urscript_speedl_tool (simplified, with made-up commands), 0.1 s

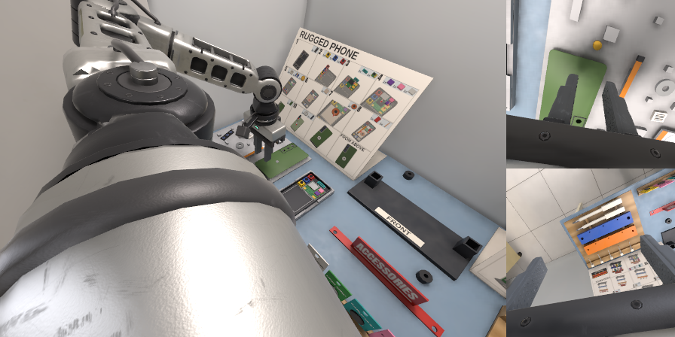R 333 -14 -256, 0 100 0, -40 0 92, 110. L 28 445 444, 0 100 0, -64 0 77, 30. Base. Head 66 49. Camera 508, 0 76 65, 100 0 0

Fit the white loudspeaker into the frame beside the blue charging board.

right: speedl(in_tool([0.000, 0.000, 0.000, 0.00, 0.00, 0.00]), a=5)
right: rq_move(0)
left: speedl(in_tool([-0.087, 0.202, 0.023, 0.02, 0.01, -0.07]), a=5)
left: rq_move(185)
set_base([0.000, 0.000, 0.00])
set_head([0.00, 0.00])
